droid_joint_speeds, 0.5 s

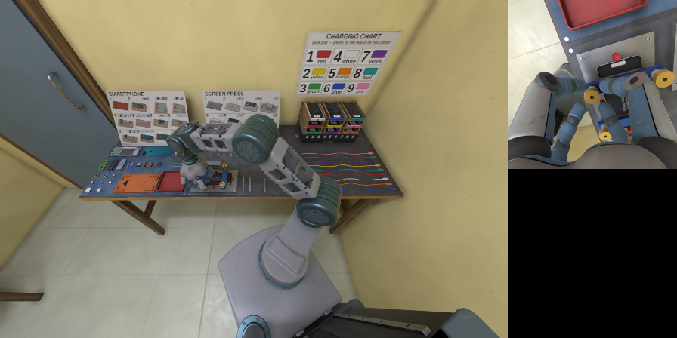R joints 65 -104 43 74 0 63 127, 497 155 68, -1 0 -100, 5 -100 0, 36, tips 0 -28 157, 28 0 157, 0 27 157, -28 0 157. Torso joints 535. Base. Head -27 52. Camera 7 130 717, 55 -28 -79, -45 -89 0

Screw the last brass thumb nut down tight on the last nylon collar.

[-0.18, 0.17, -0.33, -0.13, -0.01, 0.46, 0.02, 0.77, 0.000, 0.000, 0.000, 0.000, 0.000, 0.000, 0.000, 0.000, 0.000, 0.000, 0.000, 0.000, 0.000, 0.000, 0.000, 0.000, 0.00, 0.00]
